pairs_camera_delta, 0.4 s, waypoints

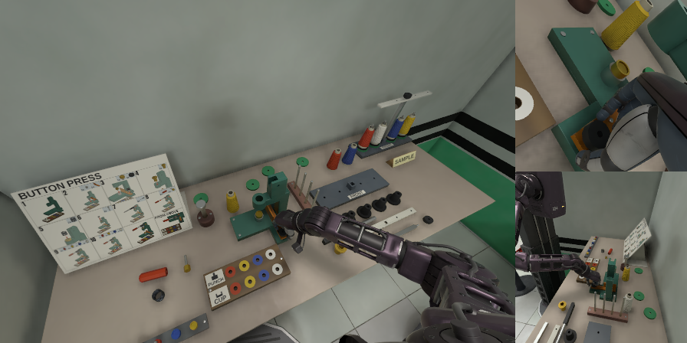R 84 206 699, 2 68 73, -72 -50 48, 24, tips 13 14 104, 13 64 105, 6 37 60, -8 35 53, -18 33 47. Base. Camera 701, 0 -67 -74

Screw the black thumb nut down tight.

position x=+1 y=-1 z=+1 rotation rx=-0.8 ry=-26.4 rz=-28.7 grip=-1 thumb thumb_x=+0 thumb_y=+0 thumb_z=+0 index index_x=+0 index_y=+0 index_z=+0 middle middle_x=-1 middle_y=-1 middle_z=+2 ring ring_x=+0 ring_y=-1 ring_z=+1 little little_x=+1 little_y=+0 little_z=+2 | base forward=+0 left=+0 turn_left=+0.0
